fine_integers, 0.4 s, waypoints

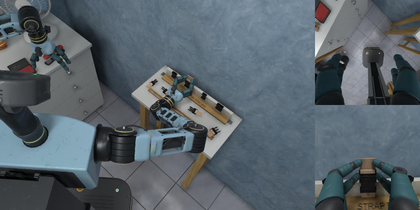R 536 -487 98, 76 -63 16, -64 -77 -2, 20, tips 19 -18 129, 19 18 130, -19 26 131, -19 -25 131. L 444 117 268, 0 0 -100, 0 -100 0, 112, tips 19 66 131, 19 -66 131, -19 -66 131, -19 66 131. Base. Camera -208 -321 1043, 53 -2 -85, 5 -100 5
53609,-48690,9817,16487,-6146,19494,1981,1914,-1815,12900,1857,1786,12976,-1857,2605,13092,-1857,-2494,13055,44367,11685,26826,-31407,-2,30,11170,1857,6610,13104,1857,-6608,13104,-1857,-6608,13104,-1857,6614,13101,0,0,0

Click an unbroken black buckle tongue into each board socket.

53182,-48590,10366,16494,-6346,19664,439,1897,-1516,12801,1857,1285,12776,-1857,2007,12943,-1857,-1900,12907,44359,11656,26830,-31409,-5,37,11170,1857,6610,13104,1857,-6608,13104,-1857,-6608,13104,-1857,6614,13101,2,-17,-2
